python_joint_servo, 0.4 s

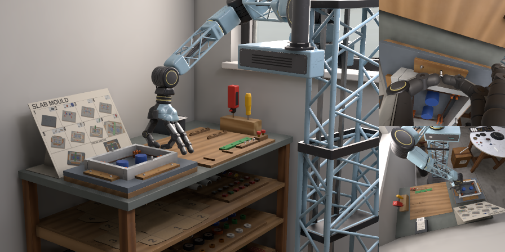R joints 23 87 55 111 -97 48 -117, 564 257 933, -5 14 -99, -91 -41 -2, 3, tips 0 -16 158, 30 116 164, 0 10 160, -30 115 164. Torso joints 825. Base. Camera -1216 1608 1543, 75 -63 -23, -64 -76 -1
arm.servo_j([0.396, 1.513, 0.960, 1.932, -1.688, 0.844, -2.036])
arm.gripper.move(0.003)
arm.move_thumb(0.000, -0.016, 0.158)
arm.move_index(0.030, 0.116, 0.164)
arm.move_middle(0.000, 0.010, 0.160)
arm.move_ring(-0.030, 0.115, 0.164)
torso.move(0.825)
base.move(0.000, 0.000, 0.000)

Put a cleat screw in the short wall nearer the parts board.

arm.servo_j([0.392, 1.516, 0.957, 1.930, -1.693, 0.841, -2.031])
arm.gripper.move(0.001)
arm.move_thumb(0.000, -0.015, 0.157)
arm.move_middle(0.000, 0.008, 0.159)
